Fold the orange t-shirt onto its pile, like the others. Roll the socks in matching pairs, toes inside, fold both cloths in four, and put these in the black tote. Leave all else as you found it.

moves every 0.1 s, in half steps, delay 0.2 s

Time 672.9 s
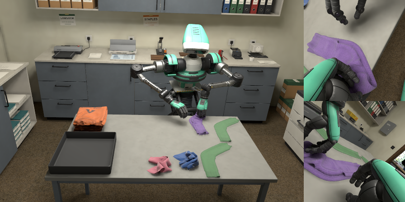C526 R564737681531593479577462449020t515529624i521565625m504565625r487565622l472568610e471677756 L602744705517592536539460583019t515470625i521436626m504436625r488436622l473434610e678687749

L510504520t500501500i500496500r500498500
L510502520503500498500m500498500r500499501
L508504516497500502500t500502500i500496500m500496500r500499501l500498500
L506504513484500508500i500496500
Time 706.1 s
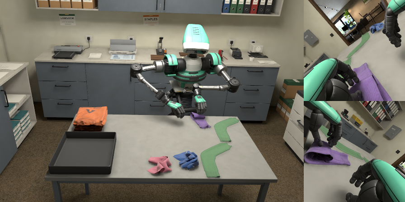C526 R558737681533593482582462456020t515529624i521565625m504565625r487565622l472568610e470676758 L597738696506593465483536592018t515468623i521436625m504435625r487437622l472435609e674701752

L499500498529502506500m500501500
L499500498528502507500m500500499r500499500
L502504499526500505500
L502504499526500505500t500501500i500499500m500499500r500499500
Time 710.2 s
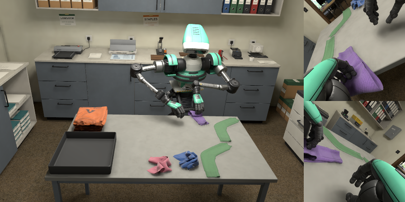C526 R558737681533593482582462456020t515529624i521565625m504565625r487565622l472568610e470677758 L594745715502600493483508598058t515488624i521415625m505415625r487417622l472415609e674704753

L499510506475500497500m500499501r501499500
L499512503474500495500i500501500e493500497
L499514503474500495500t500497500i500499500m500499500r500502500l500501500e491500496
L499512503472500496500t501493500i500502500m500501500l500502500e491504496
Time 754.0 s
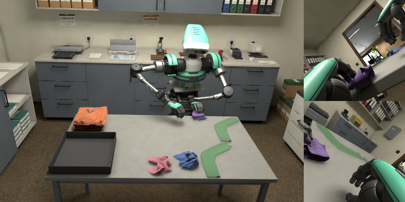C526 R558737681533593482582462456020t515529624i521565625m504565625r487565622l472568610e470677758 L596748711514554417491584553010t516459621i521433626m504435626r487438622l472439609e670723765

L503478493521498504500r500503500e513508518
L502470492524500504500r500503500e513500511
L503466489525500506500t503479490m501510496l500501500e511492498
L503466489525500506500
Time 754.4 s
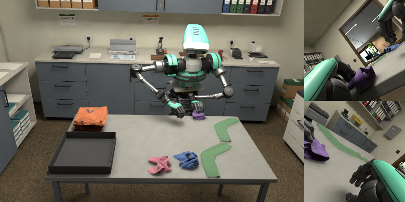C526 R558737681533593482582462456020t515529624i521565625m504565625r487565622l472568610e470676758 L597745710514564424489577563009t516459621i521434626m504436625r487440622l472440609e672723767

L503468489521500504500r500502499
L503468489515500502500t502479490i499519493
L503468489511500503500
L503468489511500503500m500510497
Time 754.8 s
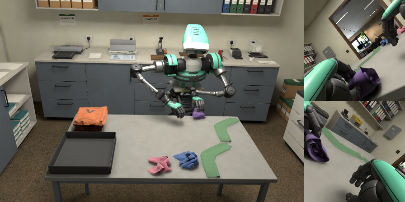C526 R558737681533593482582462456020t515529624i521565625m504565625r487565622l472568610e470677758 L597740708512575435487566574008t516459622i521435626m504437625r487441622l472441609e674722766

L503470486511500503500
L502472485511500503500
L502470485511500503500t502478490r501502500l500501500e498484485
L503470486513500502500i499519494
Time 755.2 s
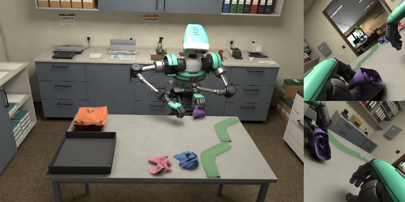C526 R558737681533593482582462456020t515529624i521565625m504565625r487565622l472568610e470677758 L598733705510581443486558580008t516459622i522435626m504437626r487442622l472441609e673720764

L502470485513500502500
L502474485511500503500t502477489
L503480486508500502500t502476489i498519493m501510496
L502486492506500501500r500502499l500501500
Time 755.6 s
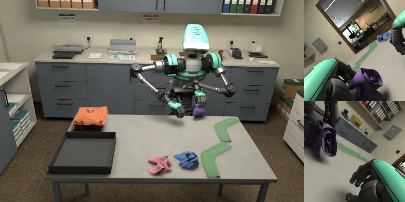C526 R558737681533593482582462456020t515529624i521565625m504565625r487565622l472568610e470677758 L598728703509586450485551585008t516460622i522436626m504438626r488442622l472442609e673717761

L501492497
L500496500
hold
hold
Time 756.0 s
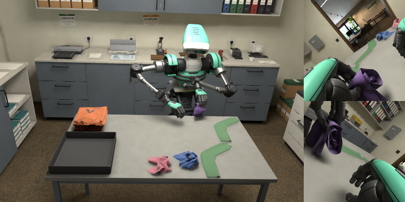C526 R558737681533593482582462456020t515529624i521565625m504565625r487565622l472568610e470677758 L598725701508588454484547587008t516460622i521436626m504439626r488443622l472442609e672716760

L500500500
hold
hold
hold
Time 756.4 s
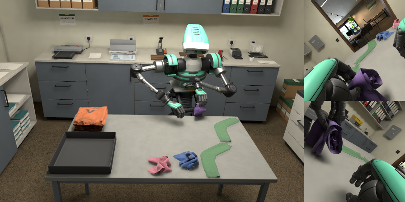C526 R558737681533593482582462456020t515529624i521565625m504565625r487565622l472568610e470677758 L598724701508588454484547587008t516460622i521436626m504439626r488443622l472443609e672716760

hold
hold
hold
hold
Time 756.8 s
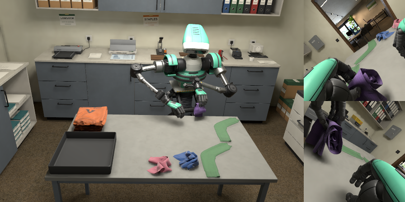C526 R558737681533593482582462456020t515529624i521565625m504565625r487565622l472568610e470677758 L598724701508588454484547587008t516460622i521436626m504439626r488443622l472443609e672716760

hold
hold
hold
hold
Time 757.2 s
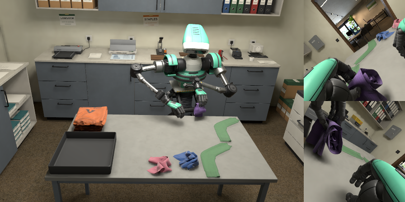C526 R558737681533593482582462456020t515529624i521565625m504565625r487565622l472568610e470677758 L598724701508588454484547587008t516460622i521436626m504439626r488443622l472443609e672716760

hold
hold
hold
hold
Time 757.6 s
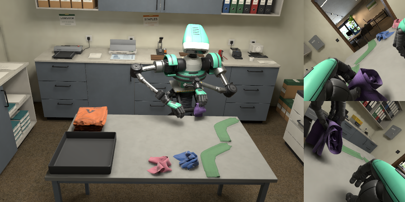C526 R558737681533593482582462456020t515529624i521565625m504565625r487565622l472568610e470677758 L598724701508588454484547587008t516460622i521436626m504439626r488443622l472443609e672716760

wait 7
R500494500 L500492500e494506509
R500480500e499486503 L500478500e482518528
R499462503e499472506 L501462502499500498500e472516546
R499450503498500501500e500464507 L499450503e468506550
R501440502e500462507 L499442503e462496549
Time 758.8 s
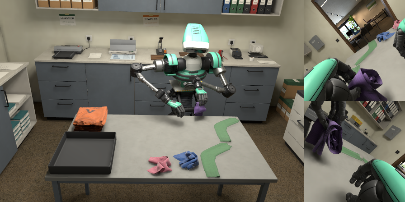C526 R558733681533593482582462457020t515529624i521565625m504565625r487565622l472568610e470674759 L598720701508588454485547587008t516460622i521436626m504439626r488443622l472443609e668719765

R501448502500500500500e501464506 L501450502e468488543
R500456500e500464504 L502456499e475482539
R499460498e502466503 L501460497e475480536
R500460500e502470503 L500460500e473480536
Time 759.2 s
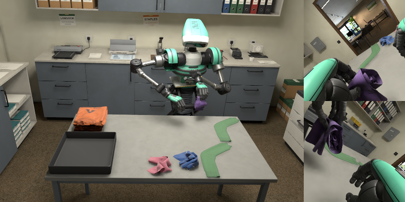C526 R558721681533593482582462457020t515529624i521565625m504565625r487565622l472568610e470665760 L598709701508588454485547587008t516460622i521436626m504439626r488443622l472443609e661716774

R500462500e502472503 L500462500e469482538
R500468500e502478503 L500466500e465484543
R500478500e505484504 L502478499e464486548
R500494500502500499500e502498503 Le468500540
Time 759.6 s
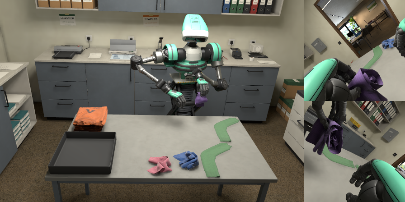C526 R558713681533593482582462457020t515529624i521565625m504565625r487565622l472568610e470659761 L598700701508588454485547587008t516460622i521436626m504439626r488443622l472443609e654712782

Re501506502
hold
hold
R500496500
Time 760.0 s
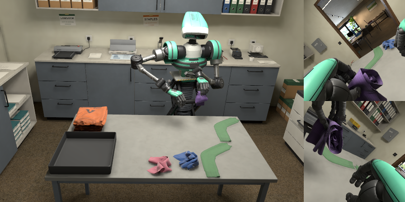C526 R558713681534592483582462457020t515529624i521565625m504565625r487565622l472568610e471659761 L598700701508588454485547587008t516460622i521436626m504439626r488443622l472443609e651712788

hold
hold
hold
hold
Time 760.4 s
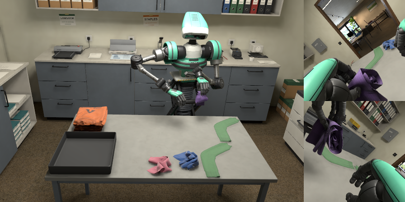C526 R558712681534593483582462457020t515529624i521565625m504565625r487565622l472568610e471659761 L598699701508588453485547587008t516460622i521436626m504439626r488443622l472443609e651712787

hold
hold
hold
hold
hold
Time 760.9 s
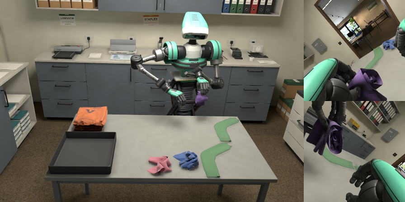C526 R558712681534593483582462457020t515529624i521565625m504565625r487565622l472568610e471659761 L598699701508588453485547587008t516460622i521436626m504439626r488443622l472443609e651712787

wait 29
R499496503500502500500 L514498496501498502500
R498490504500504500500 L529496494501496502500
R495484508500504500500 L544492492500496500500e538488493
R496482509500504500500 L555490487500494500500e554480485
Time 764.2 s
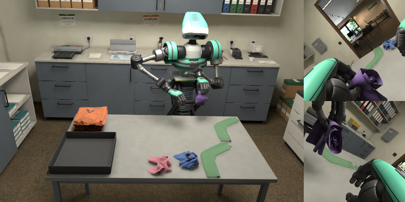C526 R558712681533593482581462456020t515529624i521565625m504565625r487565622l472568610e470658762 L600699700508588454484547587008t516460622i521436626m504439626r488443622l472443609e652712788

R495482508500506500500 L561488484500494500500e555480487
R495482508 L559490485500494500500e543486497
R494480509500504500500 L560490487500494500500
R494480509500506500500 L560490487500494500500
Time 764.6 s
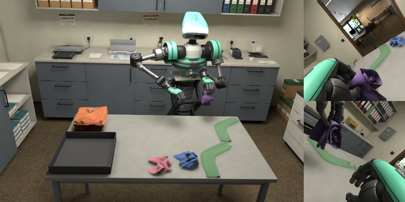C526 R557709682533593481580462453020t515529624i521565625m504565625r487565622l472568610e469656764 L610698698510588454481547586008t516460622i521436626m504439626r488443622l472443609e660709786

R495482510500506500500 L560490487500494500500t503475488
R496482509500506500500 L559490485500492500500
R495482508 L559490485500492500500
R495482508501504502500 L559490485500494500500
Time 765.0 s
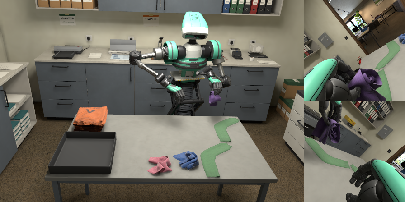C526 R556704684532593480578462450020t515529624i521565625m504565625r487565622l472568610e467651767 L625695694512588455477547585008t516460622i521436626m504438626r488443622l472443609e668707787

R494482509501506502500 L560490487499494498500
R495480510500506500500 L560490487499494498500e531488505
R496480509500506500500 L560490487498494501500
R495482508500504500500 L561490484498492501500
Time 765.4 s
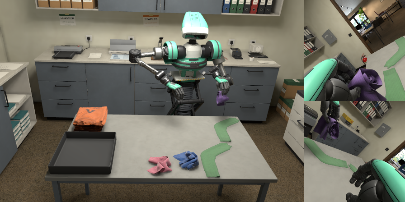C526 R554701686530593479576463447020t515529624i521565625m504565625r487565622l472568610e466647769 L638694691515588456473547584008t516460622i521436626m504438626r488443622l472443609e674705788

R495482508500504500500 L559490485500492500500
R494482509500504500500 L557490486500494500500
R494486506500504500500 L548492490500496500500
R498490504500504500500 L532494495500496500500
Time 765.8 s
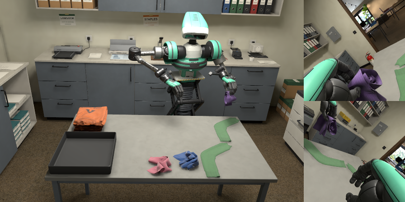C526 R553697688529593478574463444020t515529624i521565625m504565625r487565622l472568610e465643772 L650692687516588456468547583008t516460622i521436626m504438626r488443622l472443609e678703790

R499494503 L514496496
hold
L500498500
hold
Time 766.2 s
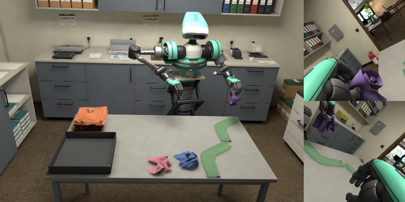C526 R553695689529593477573463442020t515529624i521565625m504565625r487565622l472568610e465642773 L656691686517588456467547582008t516460622i521436626m504438626r488443622l472443609e680703790

hold
hold
L500500500
hold
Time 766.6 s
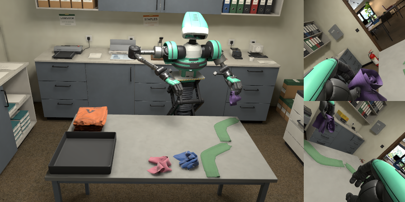C526 R553695689529593477573463442020t515529624i521565625m504565625r487565622l472568610e465642773 L656690686517588456467547582008t516460622i521436626m504438626r488443622l472443609e680702790

B500499500
B501496499
B502491497
B502486495
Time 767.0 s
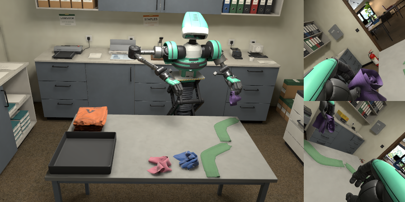C526 R552695689529593477573463442020t515529624i521565625m504565625r487565622l472568610e464642773 L656691686517588456467547582008t516460622i521436626m504438626r488443622l472443609e679702789

B503481494
B504476492
B505472491
B505468489
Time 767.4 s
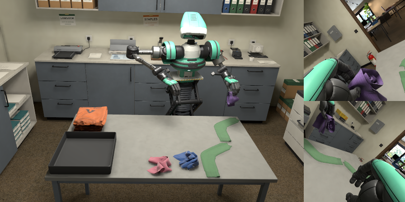C526 R546695687528593477572463441020t515529624i521565625m504565625r487565622l472568610e459642772 L650691683516588456468547582008t516460622i521436626m504438626r488443622l472443609e674703786

B506464488
B506460487
B507457486
B507453485
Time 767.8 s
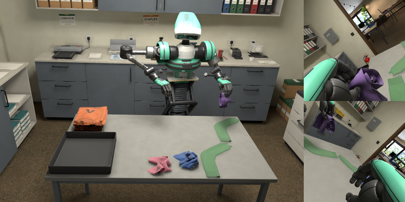C526 R530695683528593476570463439020t515529624i521565625m504565625r487565622l472568610e446642771 L633691676515588456470547583008t516460622i521436626m504438626r488443622l472443609e661703778

B508450483
B508447482
B509444482
B509441481
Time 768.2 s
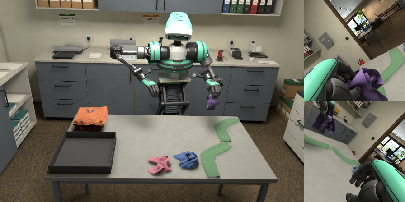C526 R501695677526593474567463436020t515529624i521565625m504565625r487565622l472568610e419642770 L604691665513588455475547585008t516460622i521436626m504438626r488443622l472443609e634703764

B510439480
B510437479
B510436479
B510434478
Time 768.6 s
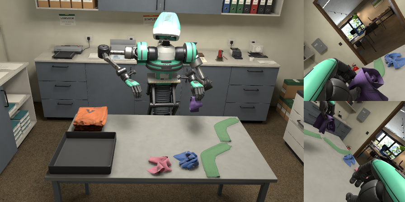C526 R469695673525593473563463432020t515529624i521565625m504565625r487565622l472568610e392642770 L572691654510588454480547586008t516460622i521436626m504439626r488443622l472443609e607703751

B510433478
B510432478
B510433478
B511433478
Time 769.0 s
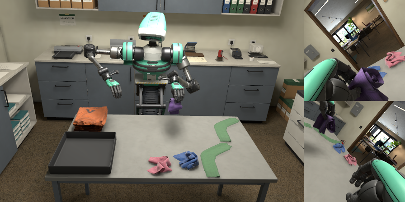C526 R438695670523593471559463428020t515529624i521565625m504565625r487565622l472568610e370642771 L539691646507588454485547587008t516460623i521436626m504439626r488443622l472443609e584702742

B511433478
B510433478
B510434478
B510435479
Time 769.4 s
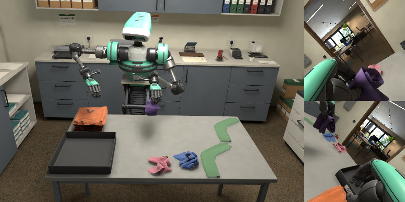C526 R402695669521593470554463425020t515529624i521565625m504565625r487565622l472568610e341642775 L501691638504588453490547588008t517460623i521436626m504439625r488443622l472443609e552703731

B510437479
B509439480
Li499520493 B509441481
B509444482
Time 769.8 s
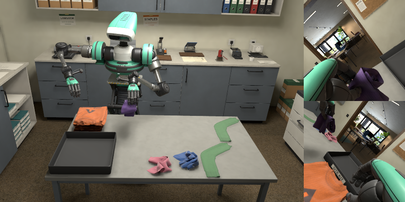C526 R366695671520593469549463421020t515529624i521565625m504565625r487565622l472568610e313642780 L463691634502588453496547588008t517460623i521436626m504439625r488443622l472443609e520703723

B509447482
B508450483
Lr500502500 B507453484
B507456486
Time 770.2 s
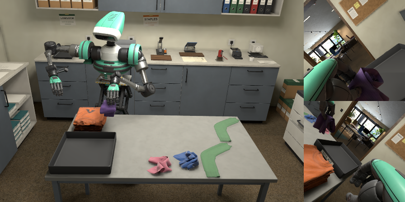C526 R336695674518593467545463419020t515529624i521565625m504565625r487565622l472568610e288642786 L430691631499588453501547588008t517460623i521436626m504439625r488443622l472443609e493703718

B507460487
B506464488
Lm500509496 B505468489
B504472491
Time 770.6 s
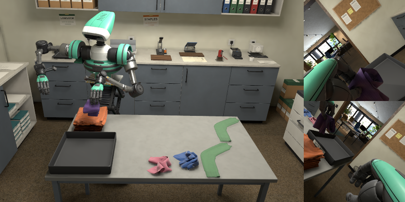C526 R312695678516593467541463417020t515529624i521565625m504565625r487565622l472568610e270642792 L405690631497588453505547588008t517460623i521436626m504439625r488444622l472443609e470703715

B504477493
B503482494
B502486495
B502490497
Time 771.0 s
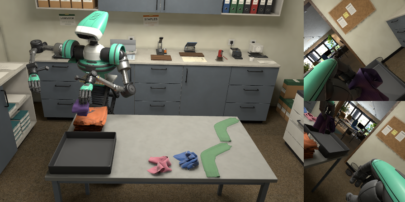C526 R297695681515593466539463416020t515529624i521565625m504565625r487565622l472568610e258642796 L388690632496588453507547588008t517460623i521436626m503439625r488444622l472443609e456703713

hold
hold
hold
hold
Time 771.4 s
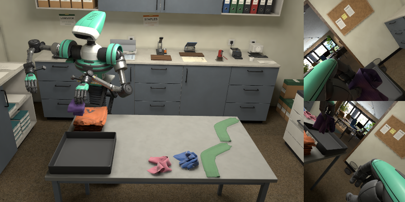C526 R291695682515593466538463415020t515529624i521565625m504565625r487565622l472568610e253642797 L382690632495588453508547588008t517460623i521436626m503439625r488444622l472443609e451703713

hold
hold
hold
hold
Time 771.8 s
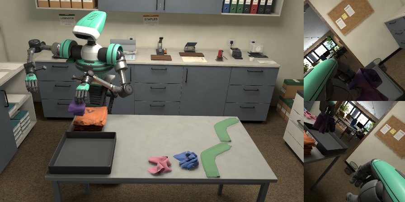C526 R292695682515593466538463415020t515529624i521565625m504565625r487565622l472568610e254642797 L383691632495588453508547588008t517460623i521436626m503439625r488444622l472443609e451703713

hold
hold
hold
hold
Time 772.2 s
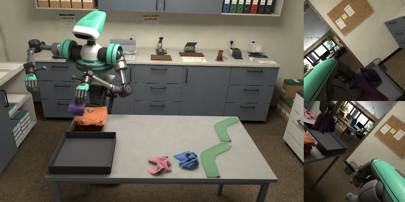C526 R292695682515593466538463415020t515529624i521565625m504565625r487565622l472568610e253642797 L383691632495588453508547588008t517460623i521436626m503439625r488444622l472443609e451703713

hold
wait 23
L501502476
L502506450497498499500
L502512423497496499500
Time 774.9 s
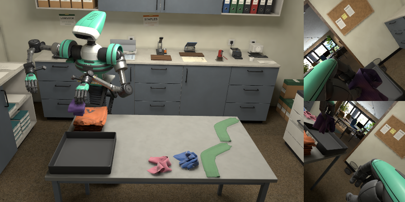C526 R292695682515593466538463415020t515529624i521565625m504565625r487565622l472568610e253642797 L383691631495588453508547588008t517460623i521436626m503439625r488444622l472443609e451702712

L503518409496496500500
L504522406496496500500
L504524411496496500500
L504524415496496500500
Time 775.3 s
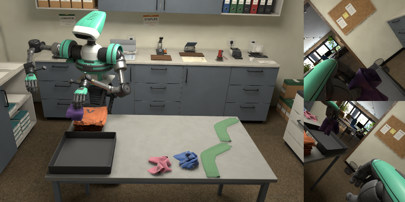C526 R292695682515593466538463415020t515529624i521565625m504565625r487565622l472568610e253642797 L383693617496588452507548587008t517460623i521436626m503439625r488444622l472443609e448700708

L504528418494496501500e475478475
L503530425493496500500
L502532431
L502534435496498500500
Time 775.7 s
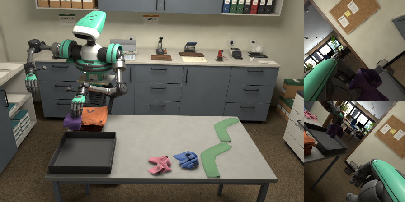C526 R292695682515593466538463415020t515529624i521565625m504565625r487565622l472568610e253642797 L384699598498586450504550586008t517460623i521436626m503439625r488444622l472443609e442696703

L502536438494498501500
L503542440493498500500
L503548440493500500500
L503552447493500500500
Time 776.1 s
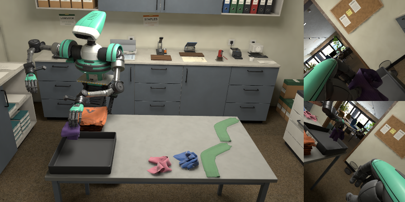C526 R292695682515593466538463415020t515529624i521565625m504565625r487565622l472568610e253642797 L385706583499585447502553585008t517460623i521436626m503439625r488444622l472443609e435692699

L502552457493500500500
L501550471493500500500
L500544484
L500540496
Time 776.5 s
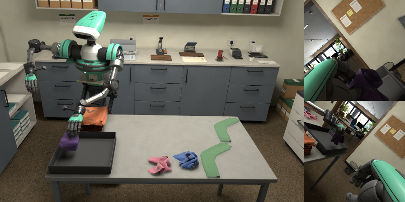C526 R292695682515593466538463415020t515529624i521565625m504565625r487565622l472568610e253642797 L385717572499582443502557582008t517460623i521436626m503439625r488444622l472443609e425685695

L500536500498500501500
L499532503
L500528507502498499500
L498524513504498500500
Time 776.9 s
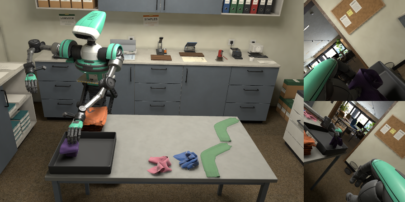C526 R292695682515593466538463415020t515529624i521565625m504565625r487565622l472568610e253642797 L385726569499581442502559581008t517460623i521436626m503439625r488444622l472443609e419681693

L500522519
L502518522503498501500
L500518523
L499516524
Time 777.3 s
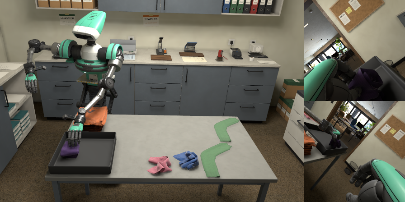C526 R292695682515593466538463415020t515529624i521565625m504565625r487565622l472568610e253642797 L385732572499582443502557582008t517460623i521436626m503439625r488444622l472443609e419683695

L499518524
L499516524
L500516523502498499500
L501518521504498500500
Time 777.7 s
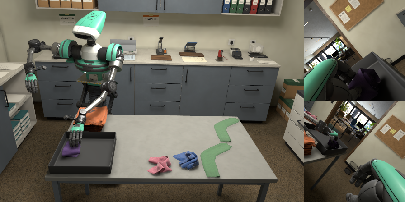C526 R292695682515593466538463415020t515529624i521565625m504565625r487565622l472568610e253642797 L385736577499583444501556583008t517460623i521436626m503439625r488444622l472443609e423690699

L499520517506498501500
L499520514507498500500
L498520513507498500500
L499518510507500500500
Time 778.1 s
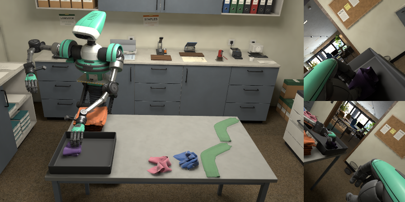C526 R292695682515593466538463415020t515529624i521565625m504565625r487565622l472568610e253642797 L385740582500584446500554584008t517460623i521436626m503439625r488444622l472443609e424695702

L500514507
hold
L501504502502498499500l500501500
hold
